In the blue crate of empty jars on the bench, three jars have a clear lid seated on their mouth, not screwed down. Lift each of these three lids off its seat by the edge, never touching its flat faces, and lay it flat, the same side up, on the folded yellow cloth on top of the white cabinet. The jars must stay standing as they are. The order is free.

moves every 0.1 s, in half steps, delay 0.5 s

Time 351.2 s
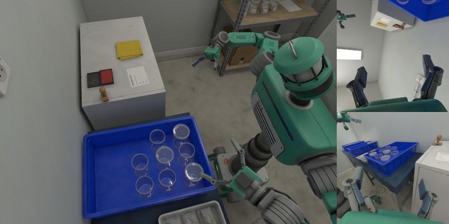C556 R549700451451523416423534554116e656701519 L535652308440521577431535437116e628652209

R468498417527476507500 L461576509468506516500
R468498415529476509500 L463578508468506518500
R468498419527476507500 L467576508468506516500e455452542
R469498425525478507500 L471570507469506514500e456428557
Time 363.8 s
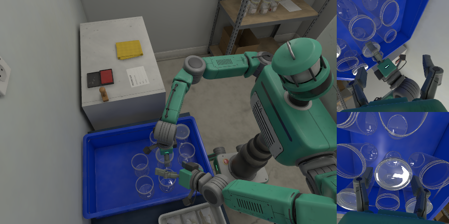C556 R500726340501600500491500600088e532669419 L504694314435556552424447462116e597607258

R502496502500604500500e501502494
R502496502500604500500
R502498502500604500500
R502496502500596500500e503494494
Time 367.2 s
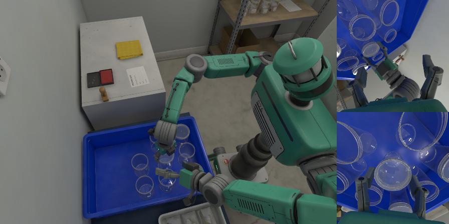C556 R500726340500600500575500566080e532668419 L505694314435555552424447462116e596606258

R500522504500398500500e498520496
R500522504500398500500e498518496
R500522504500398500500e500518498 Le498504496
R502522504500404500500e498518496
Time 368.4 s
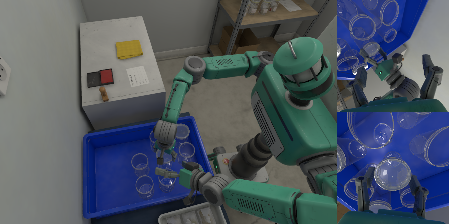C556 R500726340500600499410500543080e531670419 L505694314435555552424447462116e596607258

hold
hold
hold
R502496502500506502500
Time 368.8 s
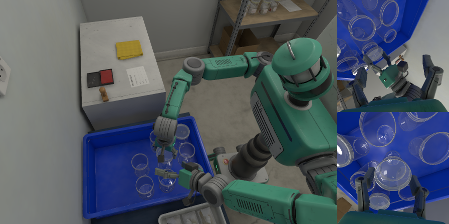C556 R500715340500600499409500541081e531670419 L504694314435555552424447462116e597606259

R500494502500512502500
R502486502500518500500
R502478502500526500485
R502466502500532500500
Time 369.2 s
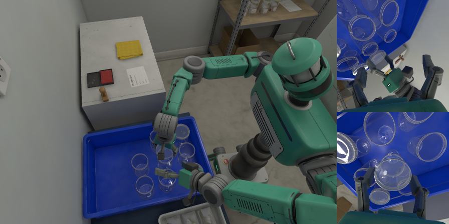C556 R500714340500600500409500541081e531669419 L504694314435555552424447462116e597606259

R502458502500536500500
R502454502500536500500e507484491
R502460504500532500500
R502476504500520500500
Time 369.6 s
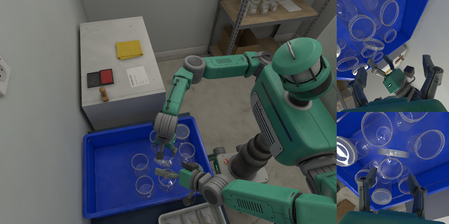C556 R500713340500600500412500548070e532668419 L504694314435555552424447462116e597606259

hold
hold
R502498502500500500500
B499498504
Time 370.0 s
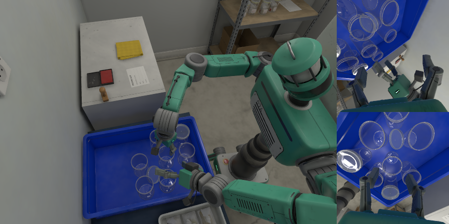C556 R500705340500600500427500568065e532664418 L504694314435555552424447462116e597606258

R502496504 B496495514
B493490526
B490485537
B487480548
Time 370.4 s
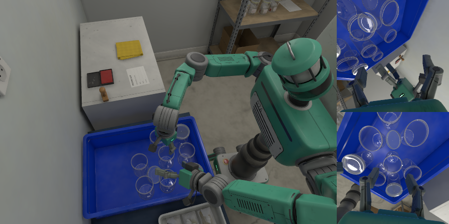C556 R500703340500600500433500575065e533662417 L504694314435555552424447462116e597607258

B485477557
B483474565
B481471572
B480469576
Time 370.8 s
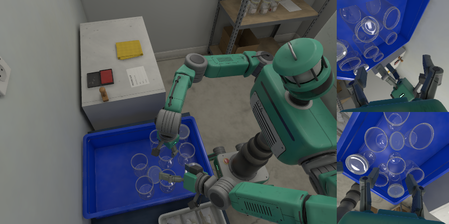C556 R504703335500600501428499570065e532662415 L510694308432555547427447456116e606606260

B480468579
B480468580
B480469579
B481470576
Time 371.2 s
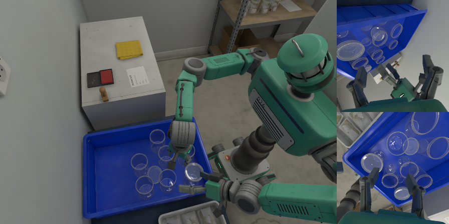C556 R517703323500600501417500555065e530662407 L529694299424555534437447444116e632606269

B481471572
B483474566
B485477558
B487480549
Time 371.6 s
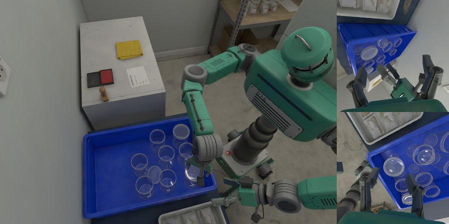C556 R535702313500600500407499537065e529662399 L551694291419555517449447432116e654606281

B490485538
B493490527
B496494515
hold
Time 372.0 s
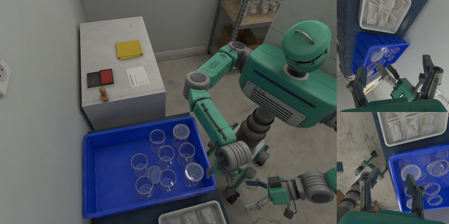C556 R555702307499600500401499515065e532662387 L576694289417555499466447422116e682607305

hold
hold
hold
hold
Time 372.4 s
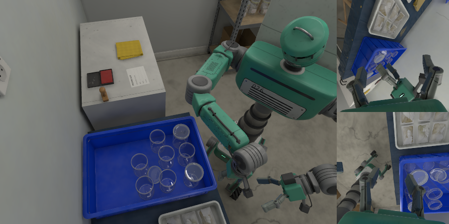C556 R563702305499600500400499507065e533662383 L585694289417555492473447420116e690607313

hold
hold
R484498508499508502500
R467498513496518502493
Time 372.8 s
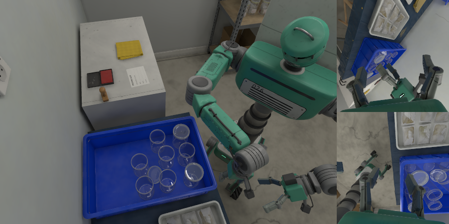C556 R564703305499600500400499506065e533662383 L586694289417555491473447419116e691607315

R455496516496530502500
R448496518496536502487
R442496519495538504500e470504519
R437496519495538504492e468504525
R436498521496538505500e470504525
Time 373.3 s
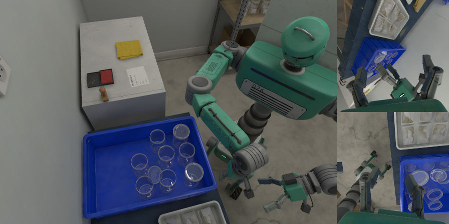C556 R561703306499600500401499511065e530662385 L586694289417555491473447420116e690607315

R434498522496538505494e472504523
R436496521495538504500
R434496520495538504495
R434498520494538505500
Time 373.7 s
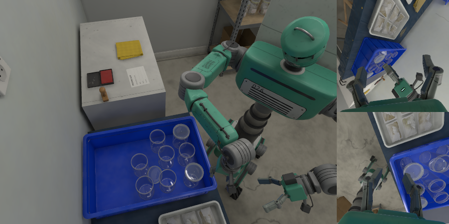C556 R550702309496600497407498536048e523662391 L585694289417555491473447420116e690607315

R433500521495540506494e478504521
R434500522496538505500e480510520
R433500521495538504494
R434502520495538504500
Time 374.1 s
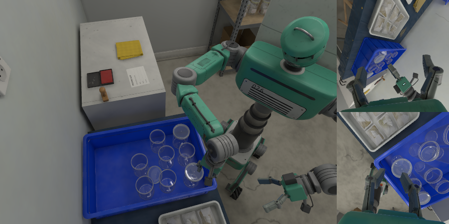C556 R538703312493600495419497558040e518662395 L585694289417555491473447420116e690607315

R436502521495538504495
R436504521495538504500
R436506521496538505500e488510516
R436510521496538505500e490512510
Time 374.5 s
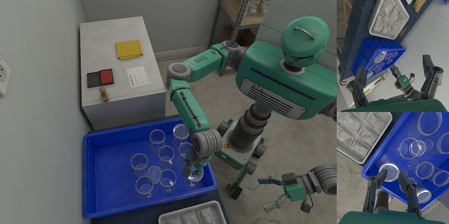C556 R524703316488599495438497579029e512662401 L585694289417555491473447420116e690607315

R437514519494540505500e489514511
R440514519494540505500e491510508
R444518520496538505497e494512508
R452522516496538505500e497516500
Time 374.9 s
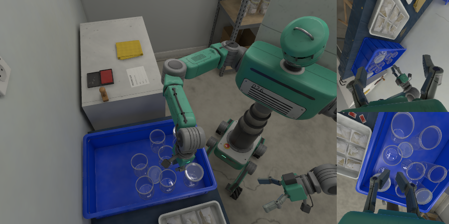C556 R508704320483598495466499594018e507662407 L585694289417555491473447420116e690607315

R460526512495538504500
R471528511494538505500
R480526510494538505500
R491524505496532505500
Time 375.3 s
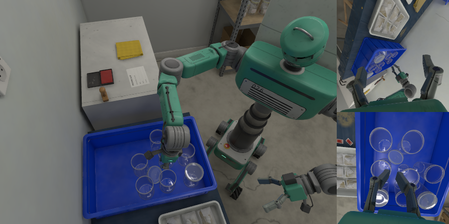C556 R496707324480598497492502600018e505664410 L585694289417555491473447420116e690607315

R498520503498526503500
R502512501499514502500
hold
hold
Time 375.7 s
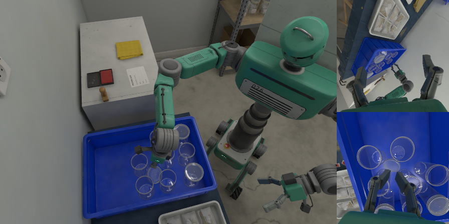C556 R486714326476597500523506597015e504667411 L585694289417556491473447420116e690607315

hold
hold
hold
R503496502
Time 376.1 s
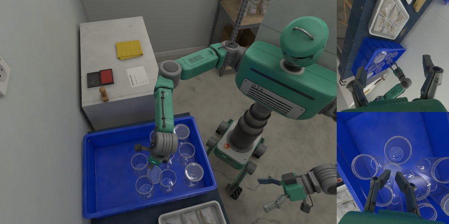C556 R485718326474597502538508592015e504668410 L585694289417555491473447420116e690607315

R504496501
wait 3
R500520503e501522496
R499546504e498534499
R498564503e500538497
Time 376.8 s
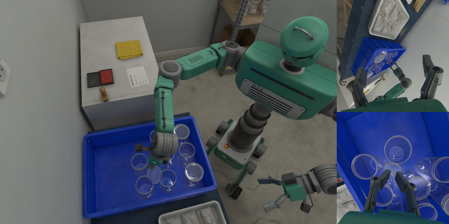C556 R486718326474597502537508592015e504668410 L585694289417555491473447420116e690607315

R498564503e501534496
R499564504e501536496
R496560505
R494542505
R489522507
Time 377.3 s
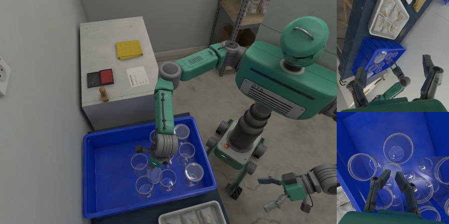C556 R485725327474597502538508592015e504673410 L585694289417556491473447420116e691607315

R487508507
R487500507
R488498509
R488496509
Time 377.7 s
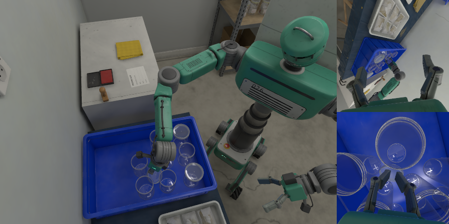C556 R485737327474597503538508592015e503678410 L585694289417555491473447420116e690606315

R488496509
R489496507
R495496504
R499496502
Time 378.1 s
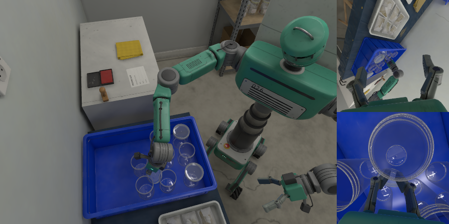C556 R481741328474597502537508592015e503679412 L585694289417556491473447420116e690606315

hold
hold
R498498503
R492502507
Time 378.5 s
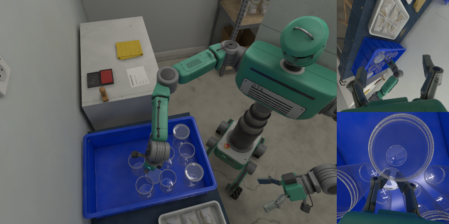C556 R479741329474597502538508592015e502679412 L585694289417555491473447420116e690606315

R488504509
R488504509
R489502507
R489502507e502512501
R492500507
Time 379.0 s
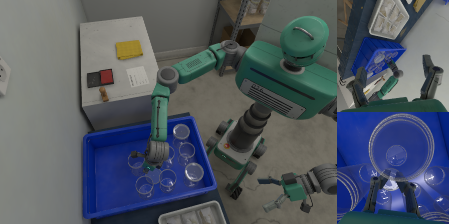C556 R478741329474597502537508592015e502679413 L585694289417555491473447420116e690606315

R498496503500502500500
R507488498497508498500
R516484495492516494500
R519480495490526490500
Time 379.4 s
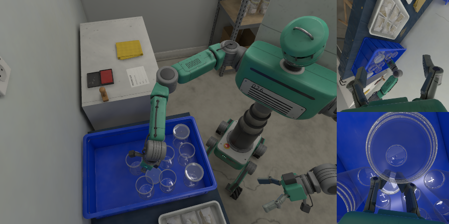C556 R476742331474597502537508592015e502680413 L585694289417555491473447420116e690606315

R516478495490532487500
R516470492488534486500
R516464492487536485500e503500500
R515462494488536486500
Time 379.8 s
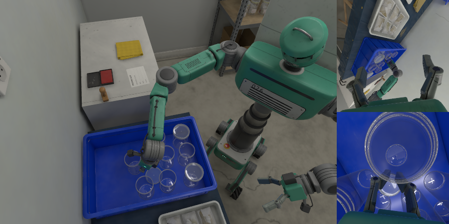C556 R475742331475597502540508591015e502681414 L585694289417556491473447420116e691607315

R516464495488534486512
R515464494487534487500
R515468494487536485534
R513472493487536485500
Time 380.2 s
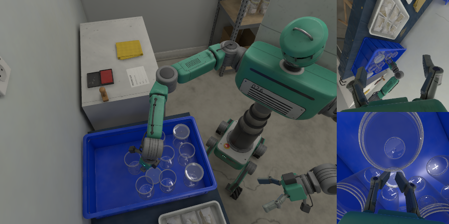C556 R478738329484599499559511580015e501679414 L585694289417556491473447420116e691607315

R513472493488534486540e498506503
R513476493488534486540
R514484495488534486540
R511486496489530489529
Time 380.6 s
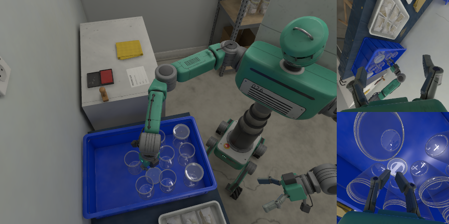C556 R482730327494599492581510558015e500677416 L585694289417556491473447420116e690607315

R509486495490524490500
R507490498
R504494501498504499500
hold
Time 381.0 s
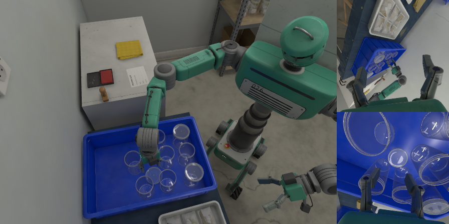C556 R484725325501599485593505537064e499678417 L585694289417555491473447420116e690606315

hold
R502516501500500500511
R502536501
R500550503500502500500e502532494
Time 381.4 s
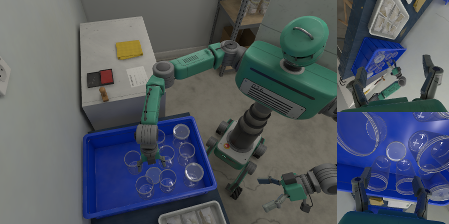C556 R486724324505597478598500521093e498678420 L585694290417556491473447420116e690606315

R500552503500504500500e505534494 Le501508493
R502556504e505534491
R502550501502502501500e507526491 Le493500492
R502544504502502501500
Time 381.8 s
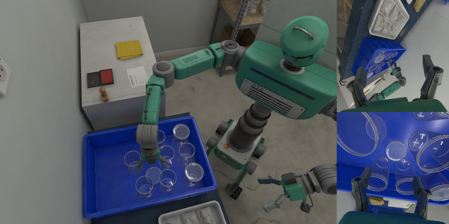C556 R486726324504597478598500520093e498679420 L585694290417555491473447420116e690606315

R503530502
R502512501500502500500
hold
hold
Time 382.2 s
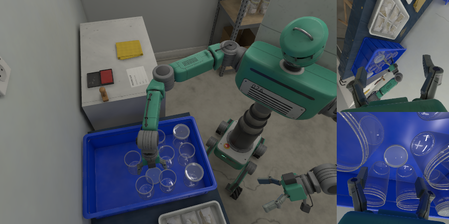C556 R485736324504597478598500518104e498684420 L585694289417555491473447420116e690606315

hold
R502498501
R502502501
R502508501
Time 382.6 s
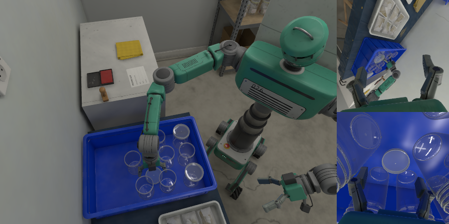C556 R485744325504598479599500517104e499687420 L585694290417556491473447420116e691607315

R502510501
R503508502
R503506502
R502506501
R502508501
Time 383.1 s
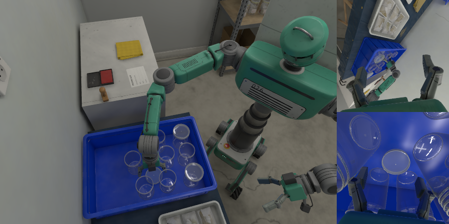C556 R485745325504598479599500517104e499688420 L585694289417556491473447420116e690607315

R503508500
R502508501
R502508501
R502508501
